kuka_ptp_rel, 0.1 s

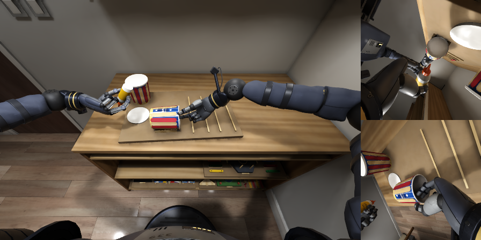R joints 90 42 -102 102 116 -40 102, 498 7 117, -30 93 -22, 48 -5 -88, 21, tips 15 29 124, 24 65 126, 6 64 125, -10 41 66, -22 40 58. L joints 91 74 -109 97 1 60 -40, 521 226 192, 64 -75 15, 67 64 38, 29, tips 15 -23 125, 24 -66 125, 6 -68 126, -10 -43 55, -22 -42 50. Torso joints 633. Base. Head 1 50. Camera 127 2 520, 64 1 -77, 2 -100 0

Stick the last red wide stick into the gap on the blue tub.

R: PTP_REL {A1 2.87, A2 -0.42, A3 -0.91, A4 -0.47, A5 -1.19, A6 -3.38, A7 1.95}
R: GRIP(20.6)
L: GRIP(14.5)
